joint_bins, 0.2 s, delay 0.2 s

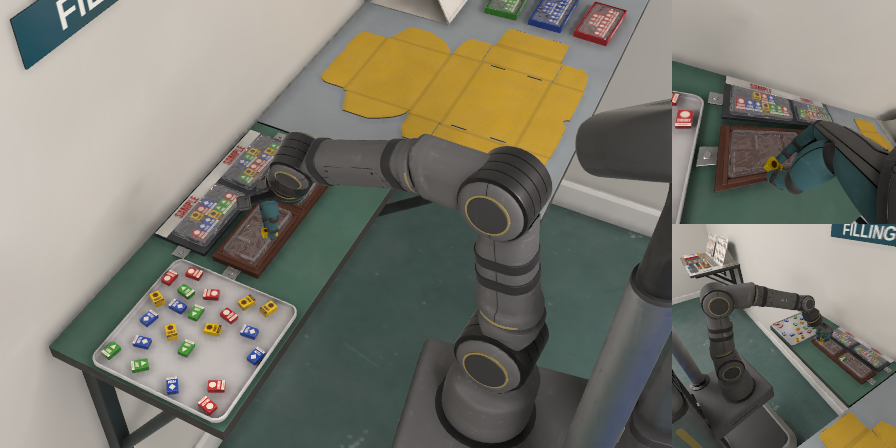R joints 14 1 -2 114 -20 41 52, 451 -138 855, -2 18 -98, 59 -79 -15, 5, tips 13 26 105, 13 51 106, 5 37 56. Torso joints 373. Base. Camera 72 717 1829, 21 -66 -72, -95 -31 1

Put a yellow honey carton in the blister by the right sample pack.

134 145 117 109 129 139 156 0 128 128 128 128 128 128 128 128 128 128 128 128 128
